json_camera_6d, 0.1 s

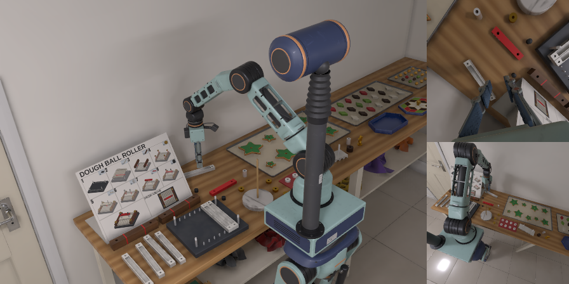R -63 81 1960, 6 85 52, 14 51 -85, 36. Base. Camera 1210, -6 -85 -52
{"arm": {"position": [-0.063, 0.081, 1.960], "rotation": [0.989, -0.124, 0.087, 0.139, 0.512, -0.848], "gripper": 0.036}, "base": [0.000, 0.000, 0.000]}

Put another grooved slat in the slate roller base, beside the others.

{"arm": {"position": [-0.073, 0.076, 2.006], "rotation": [0.955, -0.202, 0.218, 0.292, 0.494, -0.819], "gripper": 0.036}, "base": [0.000, 0.000, 0.000]}
